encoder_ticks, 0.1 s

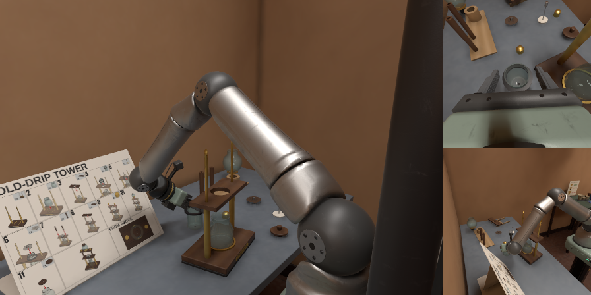R joints 19 55 17 89 -73 72 -39, 579 -245 84, -16 -77 -61, -98 20 0, 80. Torso joints 455. Base. Camera -97 457 550, 60 -75 -27, -78 -62 0
2260,2670,2239,3057,1220,2872,1602,80,455,0,0,2048

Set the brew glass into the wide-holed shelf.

2260,2670,2239,3057,1220,2872,1602,41,455,0,0,2048
